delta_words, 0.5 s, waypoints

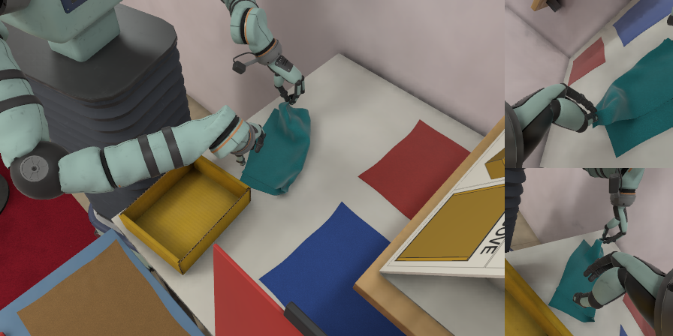R -17 694 534, -1 100 0, 52 1 85, 33, tips 13 16 104, 18 63 106, 3 62 106. L 80 700 709, 4 100 -1, -94 4 33, 0, tips 14 -37 102, 18 -49 105, 1 -43 104. Base. Camera 780, -1 81 58, 100 1 0

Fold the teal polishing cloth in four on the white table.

R right 0 close 1t500500500i500500500m500500500 L left 19 down 20 away 7 tipnear 1 ccw 1 tipright 1t504471481i498527485m503510494
